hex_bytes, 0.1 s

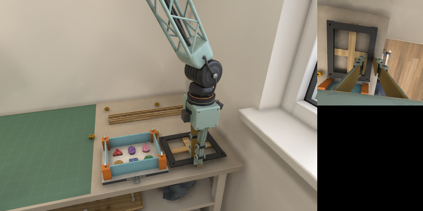R 128 562 613, 0 100 0, 24 0 -97, 23. Base. Camera 1404, -1 48 87, 100 3 0

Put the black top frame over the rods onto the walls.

80280371A800800800FFF800800800
